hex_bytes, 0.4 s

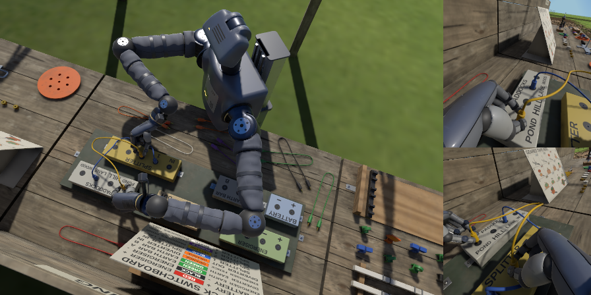R -235 993 435, -1 72 -69, -100 -2 -1, 2, tips 16 36 124, 16 59 125, 7 45 62, -10 43 56, -22 42 51. L -282 994 289, -26 73 63, 94 4 35, 2, tips 16 -35 124, 16 -60 126, 7 -45 63, -10 -43 56, -22 -42 50. Base. Camera 1081, 8 90 43, 100 -9 0

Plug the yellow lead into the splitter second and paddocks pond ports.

7E27FF8287F57F77F8FEB8008008008008008008008008008008008008008008007DE807824800800800FEB80A7A57D481C86E7D7800800800800800800800800800800800800
